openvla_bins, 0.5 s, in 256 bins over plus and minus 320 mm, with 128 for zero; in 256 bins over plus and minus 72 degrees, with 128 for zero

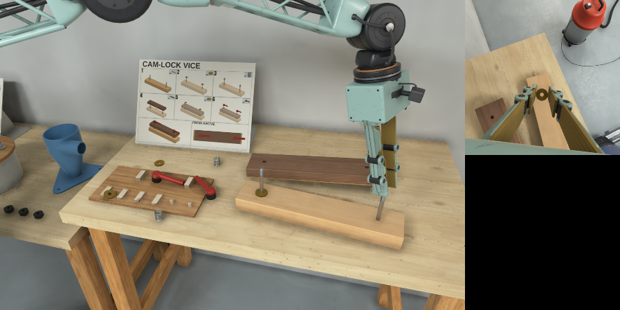R 346 60 818, 22 91 36, -72 40 -57, 33. Camera 1490, -4 -84 -55

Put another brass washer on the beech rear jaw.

130 132 129 128 128 128 35
